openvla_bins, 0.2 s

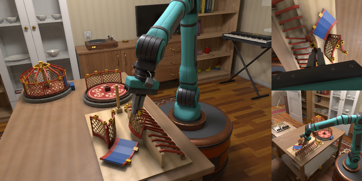R 1 73 738, -21 93 30, -90 -7 -42, 7. Base. Camera 489, -6 -91 -40

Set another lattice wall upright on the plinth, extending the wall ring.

118 88 122 129 129 127 0 128 128 128
